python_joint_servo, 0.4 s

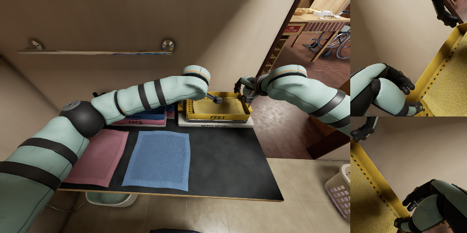R joints 71 67 -43 104 67 -73 65, 661 -231 128, 26 0 -96, 95 19 26, 24, tips 13 21 105, 18 58 105, 3 58 105. L joints 94 26 -61 85 59 -94 93, 653 -58 128, 26 0 -97, -95 19 -25, 24, tips 12 -21 105, 17 -57 106, 3 -58 105. Torso joints 129. Base. Head 3 32. Camera 233 3 469, 66 5 -75, 5 -100 -2
right.servo_j([1.235, 1.167, -0.755, 1.823, 1.164, -1.268, 1.129])
right.gripper.move(0.024)
right.move_thumb(0.013, 0.021, 0.105)
right.move_index(0.018, 0.058, 0.105)
right.move_middle(0.003, 0.058, 0.105)
left.servo_j([1.644, 0.448, -1.060, 1.482, 1.037, -1.645, 1.620])
left.gripper.move(0.024)
left.move_thumb(0.012, -0.021, 0.105)
left.move_index(0.017, -0.057, 0.106)
left.move_middle(0.003, -0.058, 0.105)
torso.move(0.129)
base.move(0.000, 0.000, 0.000)
head.move(0.054, 0.559)

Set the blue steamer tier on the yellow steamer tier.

right.servo_j([1.194, 1.296, -0.728, 2.004, 1.308, -1.253, 1.043])
right.move_middle(0.003, 0.057, 0.106)
left.servo_j([1.631, 0.541, -1.056, 1.697, 1.159, -1.696, 1.583])
left.move_index(0.017, -0.057, 0.105)
left.move_middle(0.003, -0.058, 0.106)
head.move(0.054, 0.557)
